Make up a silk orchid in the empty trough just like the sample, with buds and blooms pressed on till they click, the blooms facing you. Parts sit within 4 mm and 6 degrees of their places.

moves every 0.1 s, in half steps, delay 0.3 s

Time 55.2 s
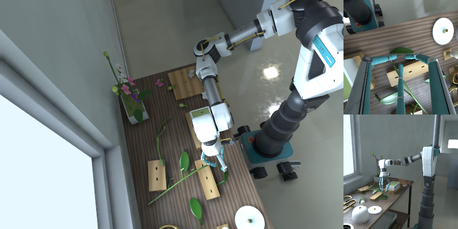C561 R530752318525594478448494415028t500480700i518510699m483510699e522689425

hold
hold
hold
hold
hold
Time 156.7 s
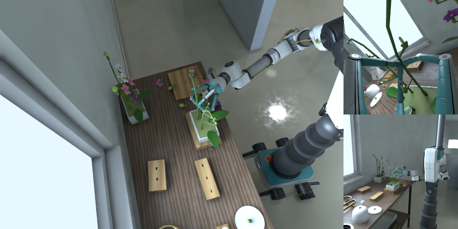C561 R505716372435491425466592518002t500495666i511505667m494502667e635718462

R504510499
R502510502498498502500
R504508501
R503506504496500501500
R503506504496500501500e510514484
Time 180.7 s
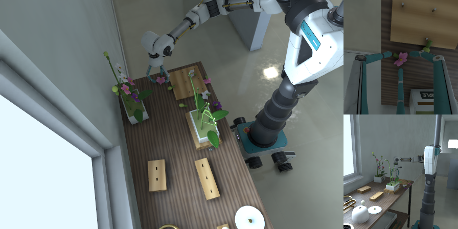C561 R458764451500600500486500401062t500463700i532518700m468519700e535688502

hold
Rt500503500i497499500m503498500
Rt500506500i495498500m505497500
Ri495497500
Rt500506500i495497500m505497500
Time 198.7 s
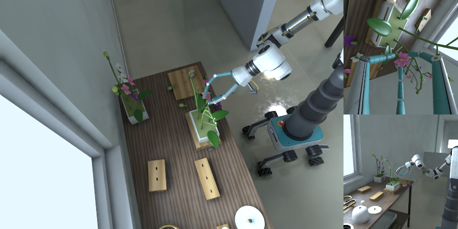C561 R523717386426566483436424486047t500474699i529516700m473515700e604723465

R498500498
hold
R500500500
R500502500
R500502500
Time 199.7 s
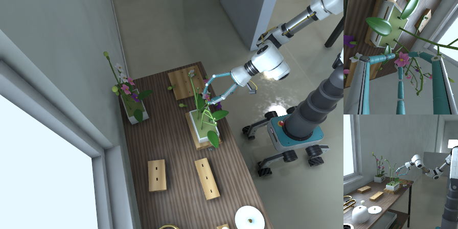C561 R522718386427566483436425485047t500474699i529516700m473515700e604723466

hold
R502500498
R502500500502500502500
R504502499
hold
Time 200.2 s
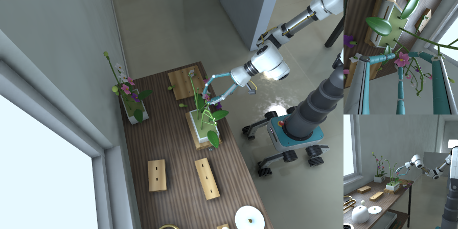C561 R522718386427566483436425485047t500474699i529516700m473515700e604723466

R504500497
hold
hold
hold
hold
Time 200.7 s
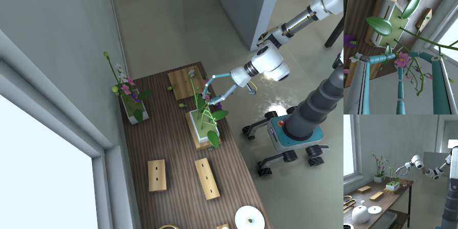C561 R522718386426565483437424484047t500474699i529516700m473515700e605723466

R502500498
hold
hold
hold
R502500498
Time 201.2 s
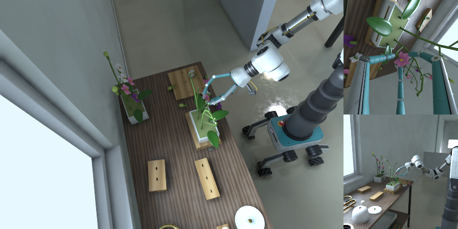C561 R522719386426565483437424484048t500474699i529516700m473515700e605723466

R502504498i498498499m503500499
Rt500501500i499499500m501500500
Rt500499500i500501500m499500500
Rt500498500i501501500m499500500
Rt500497500i502501500m498501500
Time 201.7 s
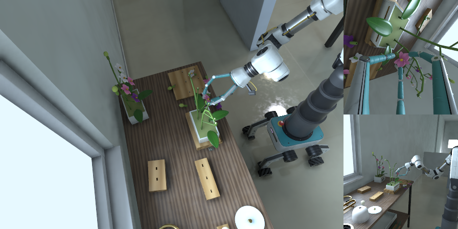C561 R522719386426565483437424484048t500474699i529516700m472515700e605723466

Rt500497500i502501500m498501500
Rt500493500i504503500m495503500
Rt500491500i504503500
Rt500493500i502501500m498502500
Ri499500500
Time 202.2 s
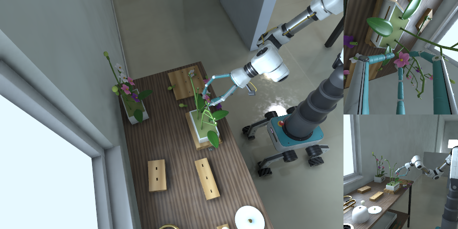C561 R522720386426565483437424484053t500471700i531517700m470516700e605723466

R504496499
R512490500
R519484503
R521482503
R519484503
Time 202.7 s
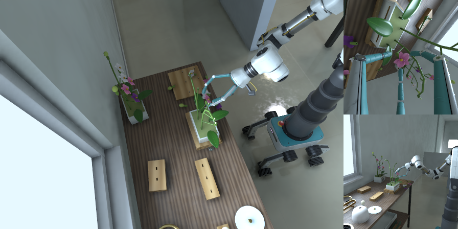C561 R522720386426565483437424484064t500462700i534519700m467519700e605723466

R514488500
hold
hold
hold
hold
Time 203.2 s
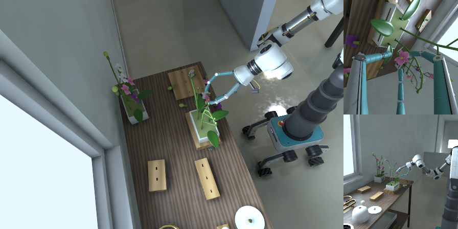C561 R525717387426565483437424484064t500462700i533519700m467519700e605723466

R498490498522478497500t500506500i494497500m505497500
R492484497544458494500t500511500i490494500m510494500e443448526
R488478498558440494500t500512500i489493500m511494500e424428531
R488478498562434493500t500512500i489493500m511494500e423420529
R489478495561430491500t500505499i494496498m506497498
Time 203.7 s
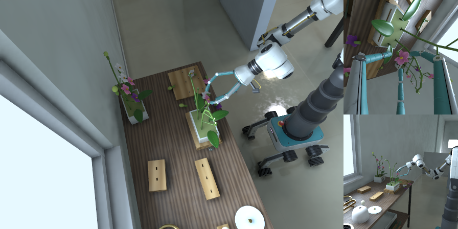C561 R525717387427566483437425481061t500463700i532519700m468518700e604723466

R487478496559430492500t500520494i475486491m525486491
R487480496551436493500t500503500i496498500m503498500
R487484496544444494500t500509498i489494497m511494497
R489490495533456493500t500494503i509505504m491505504
R489496495523468495500
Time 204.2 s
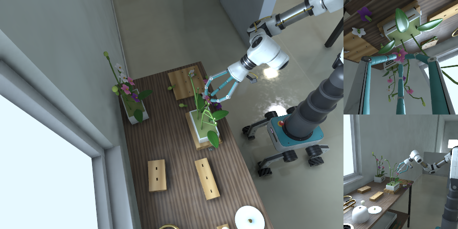C561 R523713386439577483456449426021t500482698i514508697m486508697e589707471

R491500495514480498500m493504503
R492502497i503502501
R493502497
R495502497500500500500
hold
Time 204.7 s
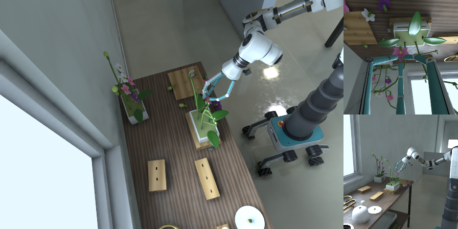C561 R521713386447583484481470406020t500483699i514508699m486508699e582697473

hold
hold
hold
hold
hold
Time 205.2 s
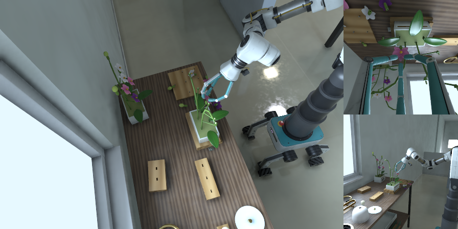C561 R519713385447583484482471406021t500483699i515509699m485509699e582697472

hold
hold
R504498497
R504502497
R506504497498500500500
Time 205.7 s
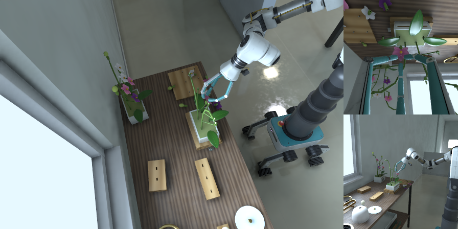C561 R519713385447583484482471406021t500483699i515509699m485509699e582697472

R506506497
R504506499
R504504499
R504504499
R504504497
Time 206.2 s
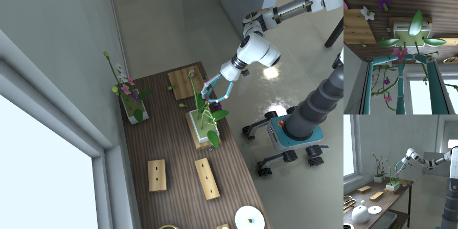C561 R520714385447583483482470406021t500483699i515509699m485509699e583697473

R504504497
R504506497
hold
R502508498t500499501
R502508498
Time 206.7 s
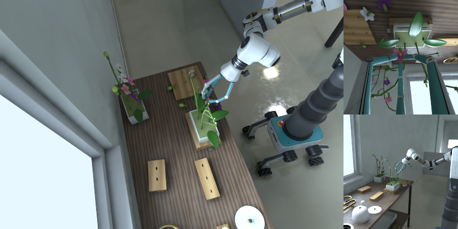C561 R520715385447583483482470406022t500483699i515509699m485509699e583698473

R504510497502502500500
R504510497m503499500
R504512497
R502512498m505498499
R502512498
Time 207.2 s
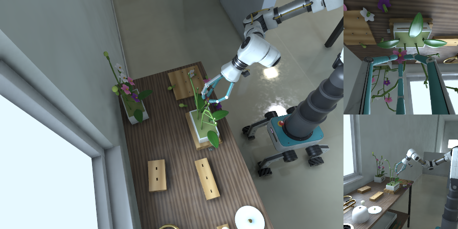C561 R520716385447583484482470406024t500482700i515508699m483510700e583699473

R502514498i501501501m507497499
R504516497
R504516497502500498500m508496499
R502518498m509496498
R502518498m511495498
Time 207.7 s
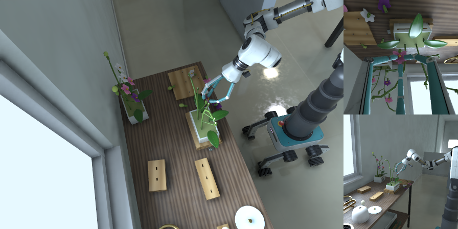C561 R521716385446583484481470406024t500482700i514508699m481510700e584699473

R502520500i502500502m512495497
R504522499m513494497
Rm514493496
Ri501500501m515491496
Rt500501499m516491495
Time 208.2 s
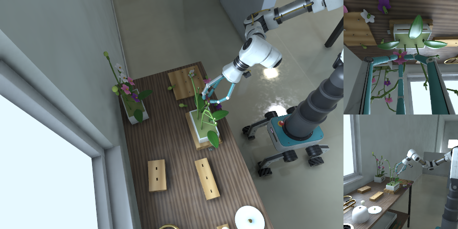C561 R521717386446583484481470406026t500482700i515509699m480512701e584699473

Rm516491495
Ri499502500m517491494
Ri497501500m513493496
Rt500507498i488496496m515492495
Ri488496497
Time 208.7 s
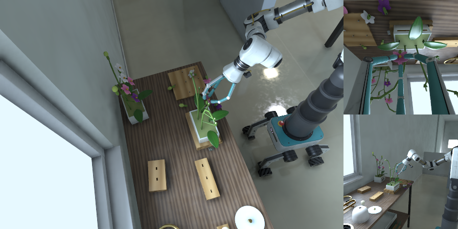C561 R522717386446583484482470406027t500482699i517507700m480511700e584700474

R497512496t500502499i494499498m509495497
R495506497t500495501i503504501m503499499
R491498495501498496500t500492502i507506502m500501500
R492490497t500491502i508507502m501501500
R500480500t500493501i509507502
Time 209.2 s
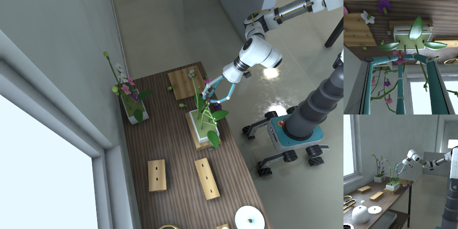C561 R522717386447583484481470406023t500485698i514506698m479511700e584700474

R514470502i507506502
R531460506t500499500i502503501
R538458509t500502500i499499500
R536466509i497498500e493484511
R527476506e492482513
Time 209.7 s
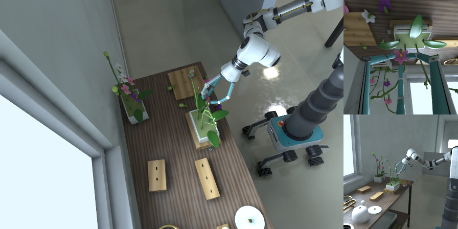C561 R521715386448584484482471406037t500474700i522513700m480512700e583698473

Ri499499500
hold
hold
hold
R508520517518474495500t500506500i495497500m504497500e490462544
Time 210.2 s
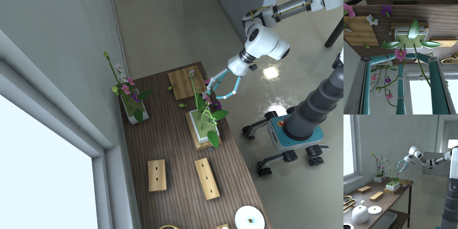C561 R527709387448584484482471406035t500476700i521512700m480512700e582696474

R515544536535448489500e489448566
R519560552546428483500t500501499i498499499m501499499
R522568555546418479500t500510497i487492495m513493496
R519570550543414478500t500501500i499500500m501499500
R516572544539414478500
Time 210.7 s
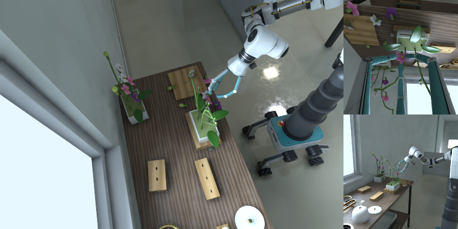C561 R528712390452586486493480402026t500481700i517510700m483510700e581691480

R513578535537412479500
R510582525533410477500
R504584516529410476500i501500500
R499586506523412475500
R498580500519420475500
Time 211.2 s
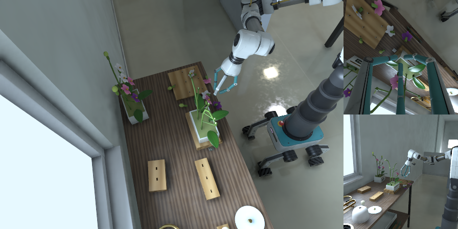C561 R533728401473596491551507414022t500483699i515509700m485508699e581684490

R497570496513430478500
R499552496510446484500
R502536498507462489500
R502520498503478493500
hold
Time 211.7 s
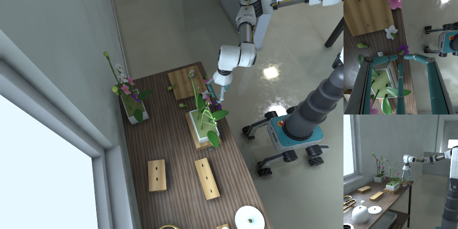C561 R534746403494600498592504460023t500482699i516509700m484508699e579683486

R502500500500496500500
hold
hold
hold
hold
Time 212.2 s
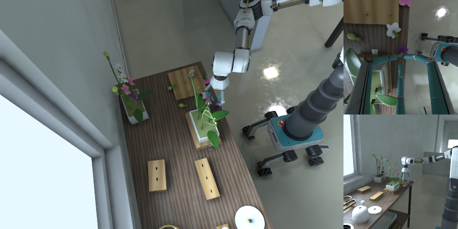C561 R534752403500600500597500477023t500482699i516509700m484508699e578683484

hold
hold
hold
hold
R502514498
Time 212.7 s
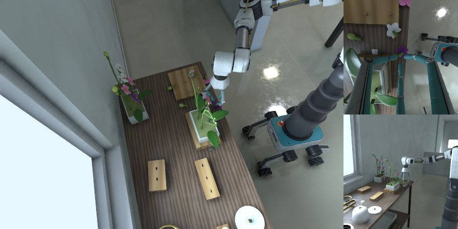C561 R534751403500600500597500477023t500482699i516509700m484508699e578683484

R502532498
R502542498
R502540500
R502534498
R502530500
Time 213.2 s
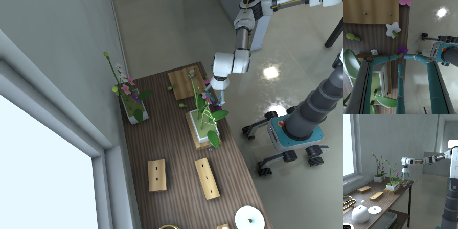C561 R534754403500600500597500477023t500482699i516509700m484508699e578684484

R502524498
R502516498
hold
hold
hold
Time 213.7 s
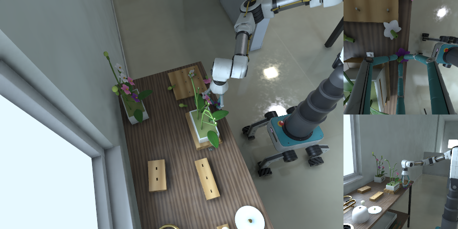C561 R534762403500600500597500477023t500482699i516509700m484508699e580687483

Rt500505500i495497500m504498500
hold
Rt500505500m504498500
Rt500505500i495497500m504498500
Rt500501500i499500500m504498500
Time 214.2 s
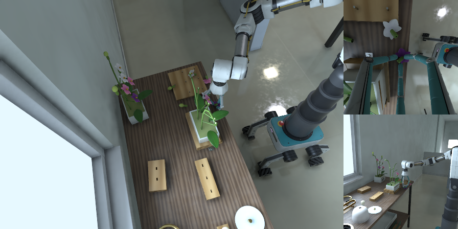C561 R534763403500600500597500477021t500483699i515508700m485508699e580688483

Rt500502499i496498498m503498499
Rt500504498i494497497m505497497
Rt500506498i493496497
R504488499i495497499m505496498
R504468499i496497499
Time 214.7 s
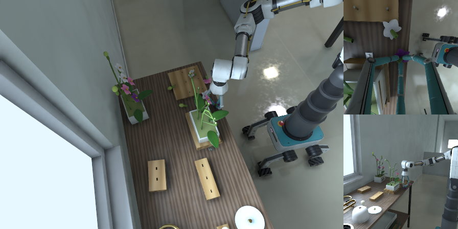C561 R534763403500600500597500477012t500487700i511506700m489506700e580688483

R502450498t500504499
R502440498
R502444498
R502454500
R502468500
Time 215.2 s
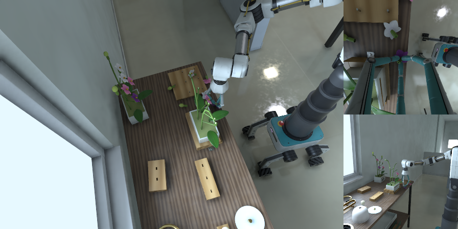C561 R534759403500600500597500477009t500489699i508505699m490507699e579686484

Ri497499499m504495498
hold
hold
hold
R532472471496542501500
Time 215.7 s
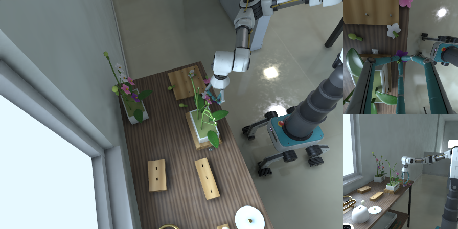C561 R534750403500600500597500477009t500489699i508505699m490506699e578683484

R561444443490584499500
R584424421488616498500
R589418417485626496500i499498500e498516474
R585426415485628492500e492498471
R574438413482628490500e486482470
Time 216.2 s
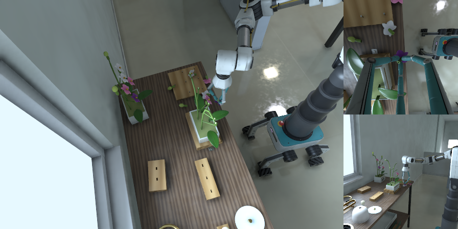C561 R538747400499600498591500459009t500489699i508505699m490506699e578684483

R556462407482628486500e486486460
R534488400481628482500e494512444
R511522391481628480500e506540428
R490546384481628478500
R477560382481628477500
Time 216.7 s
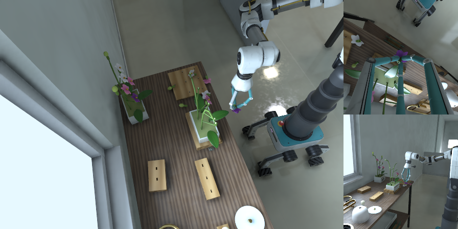C561 R554733381497599487522488403009t500489699i509505700m490506699e576684476

R471568381480628475500
R469570381480626473500
R467570383480622473500
R471568395482608474500e555558403
R477564410485592478500
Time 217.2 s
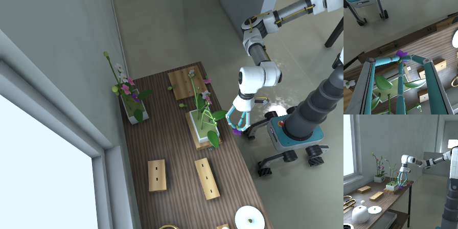C561 R552741356497597477434481428009t500489699i509505700m490506699e580694458

R485556435488568484500
R490548457490548489500
R493538477
R499528490
R499520496
